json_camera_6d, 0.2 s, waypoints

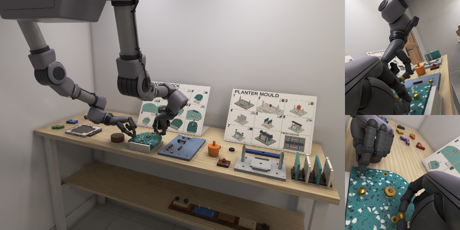R -66 98 1221, -13 97 20, -51 -24 82, 3, tips 15 33 108, 22 57 109, 5 45 65, -12 43 57, -28 39 52. L -194 99 1214, 58 82 -3, -81 58 5, 0, tips 14 -43 124, 21 -53 126, 5 -44 68, -12 -41 60, -27 -39 54. Base. Camera 511, 2 -96 -28
{"right": {"position": [-0.066, 0.098, 1.221], "rotation": [-0.850, -0.007, -0.527, -0.510, -0.245, 0.825], "gripper": 0.003, "thumb": [0.015, 0.033, 0.108], "index": [0.022, 0.057, 0.109], "middle": [0.005, 0.045, 0.065], "ring": [-0.012, 0.043, 0.057], "little": [-0.028, 0.039, 0.052]}, "left": {"position": [-0.194, 0.099, 1.214], "rotation": [-0.058, 0.010, -0.998, -0.814, 0.578, 0.053], "gripper": 0.000, "thumb": [0.014, -0.043, 0.124], "index": [0.021, -0.053, 0.126], "middle": [0.005, -0.044, 0.068], "ring": [-0.012, -0.041, 0.060], "little": [-0.027, -0.039, 0.054]}, "base": [0.000, 0.000, 0.000]}

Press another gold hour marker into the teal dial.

{"right": {"position": [-0.071, 0.107, 1.228], "rotation": [-0.818, 0.009, -0.576, -0.561, -0.237, 0.793], "gripper": 0.000, "thumb": [0.017, 0.037, 0.106], "index": [0.022, 0.053, 0.107], "middle": [0.005, 0.045, 0.065], "ring": [-0.012, 0.043, 0.057], "little": [-0.027, 0.039, 0.053]}, "left": {"position": [-0.194, 0.099, 1.214], "rotation": [-0.058, 0.009, -0.998, -0.814, 0.578, 0.053], "gripper": 0.000, "thumb": [0.015, -0.047, 0.123], "index": [0.021, -0.048, 0.124], "middle": [0.005, -0.044, 0.068], "ring": [-0.011, -0.042, 0.060], "little": [-0.027, -0.039, 0.055]}, "base": [0.000, 0.000, 0.000]}
